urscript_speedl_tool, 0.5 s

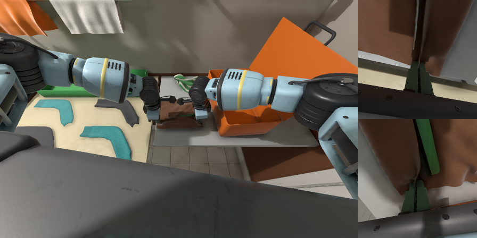R 107 511 325, 14 99 0, -3 0 100, 2. L -107 512 323, 0 100 1, 1 1 -100, 2. Base. Head 9 57. Camera 1308, 0 84 54, 100 0 0

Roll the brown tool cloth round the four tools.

speedl(in_tool([-0.002, 0.000, -0.012, 0.00, 0.00, 0.00]), a=5) # right
rq_move(255) # right
speedl(in_tool([0.000, 0.002, -0.012, 0.00, 0.00, 0.00]), a=5) # left
rq_move(255) # left
set_base([0.000, 0.000, 0.000])
set_head([0.00, 0.00])
